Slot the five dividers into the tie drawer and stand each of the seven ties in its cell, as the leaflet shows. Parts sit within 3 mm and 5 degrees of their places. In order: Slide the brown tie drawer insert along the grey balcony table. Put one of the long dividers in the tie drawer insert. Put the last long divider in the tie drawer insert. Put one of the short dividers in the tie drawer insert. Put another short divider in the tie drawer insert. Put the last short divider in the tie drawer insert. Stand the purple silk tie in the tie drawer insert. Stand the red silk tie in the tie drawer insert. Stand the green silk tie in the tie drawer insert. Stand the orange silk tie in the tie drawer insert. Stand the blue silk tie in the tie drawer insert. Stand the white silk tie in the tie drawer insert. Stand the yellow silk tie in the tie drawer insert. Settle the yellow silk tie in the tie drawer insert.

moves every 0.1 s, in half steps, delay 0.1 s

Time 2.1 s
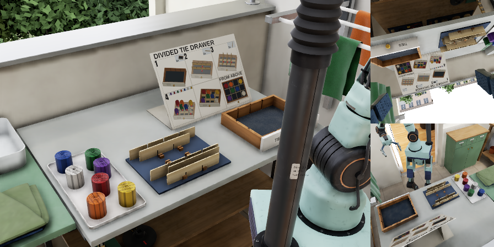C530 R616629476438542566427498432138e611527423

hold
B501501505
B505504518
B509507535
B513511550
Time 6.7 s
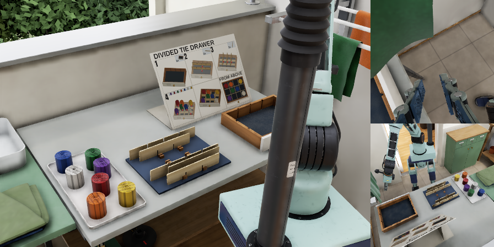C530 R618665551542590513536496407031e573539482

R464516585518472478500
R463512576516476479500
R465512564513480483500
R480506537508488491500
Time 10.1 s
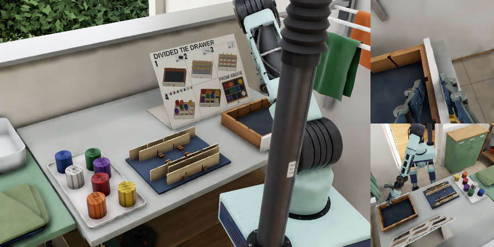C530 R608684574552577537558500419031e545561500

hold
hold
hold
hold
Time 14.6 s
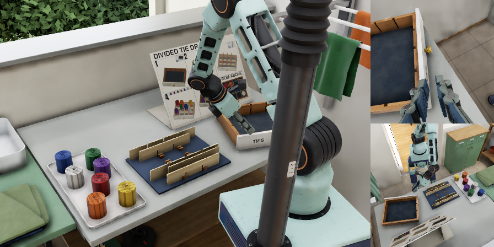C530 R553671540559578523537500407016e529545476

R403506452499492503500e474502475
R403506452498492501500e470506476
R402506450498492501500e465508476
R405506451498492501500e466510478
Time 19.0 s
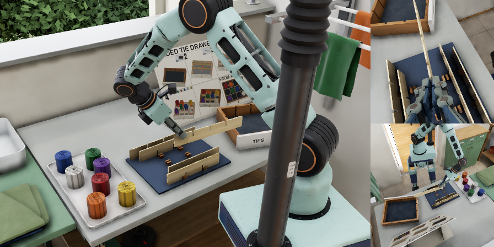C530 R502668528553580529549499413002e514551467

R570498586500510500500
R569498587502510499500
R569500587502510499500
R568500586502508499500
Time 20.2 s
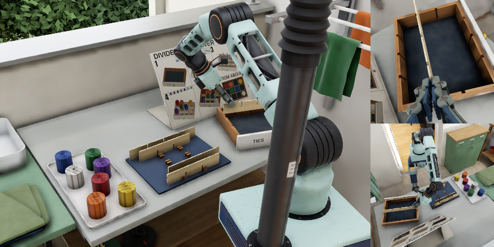C530 R546669583558580516528499404002e532568499

R506514510
hold
hold
hold
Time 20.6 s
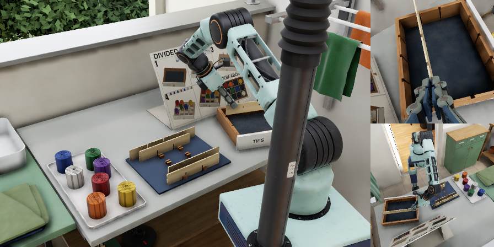C530 R547671585559579517528500404002e532572502

R500506500501500502500
R501510502
R501514502501500502500
R500518500
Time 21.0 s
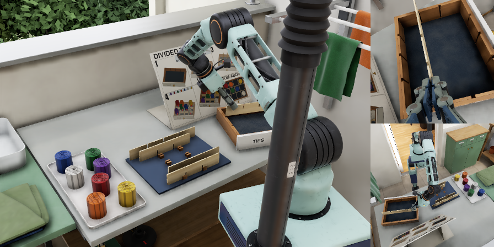C530 R547673585558580517528500404002e532572502

R500524500
R500530500
R500536500
R500538500
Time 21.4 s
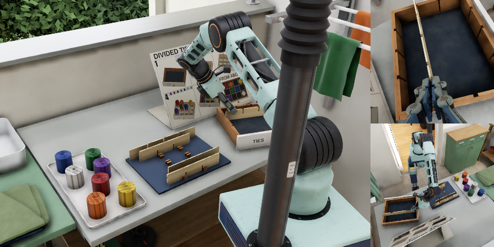C530 R547679585558580517528500404002e532575503

R498532501
R500524500
R500512500
hold
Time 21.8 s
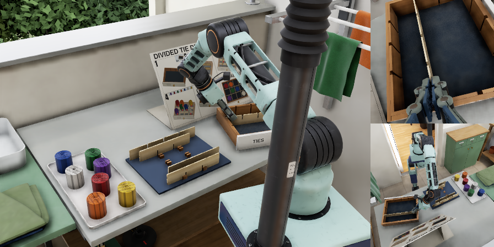C530 R548685585558580517528500404002e531579505

hold
R499504498500500500510
R499504498500500500506
hold
hold
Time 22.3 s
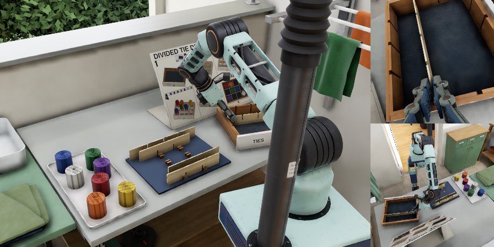C530 R547685585558580517528500404012e530580505

R500480500
R498450501
R480438489500498500500
R450450469500494500500
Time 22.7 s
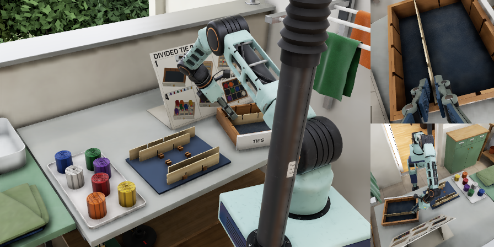C530 R547680585558580517528501404012e531577503

R424474452500490500500
R411490445499486498500e465472463
R407500443499486498500e463482464
R404502442499486498500e460488463
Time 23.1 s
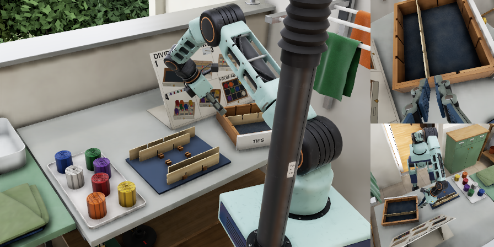C530 R533673576556580522535501406012e525568495

R403502440499488498500
R404502442500488500500
R406502441500486500500
R409502442499486498500
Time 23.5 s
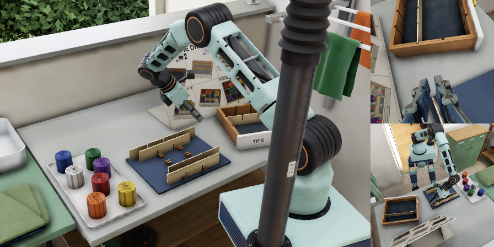C530 R512674563554579528545501411012e516566487

R407502443499486498500
R404502442500486500500
R416502447500488500500e471510473
R432502458500490500500
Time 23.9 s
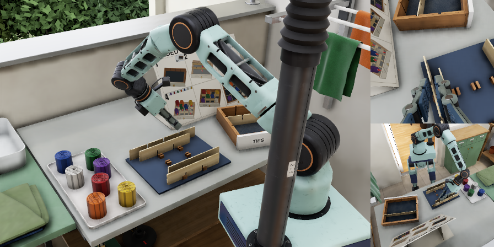C530 R491674550552579534554500416012e507567478

R457502474
R481500488500498500500
R497500499
hold
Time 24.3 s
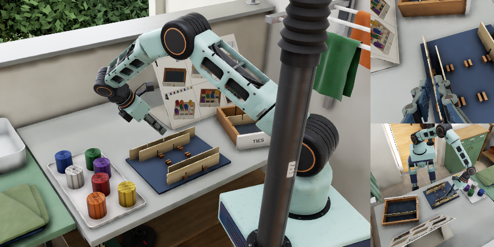C530 R481674543550578536558500419012e504569475

hold
R508518507
R517538513499500498500
R514546513
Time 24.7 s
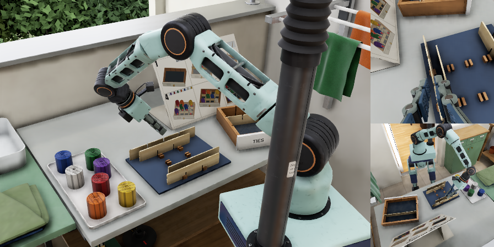C530 R482675544550579536558500419012e504570476

R503542505
R500524500
hold
hold
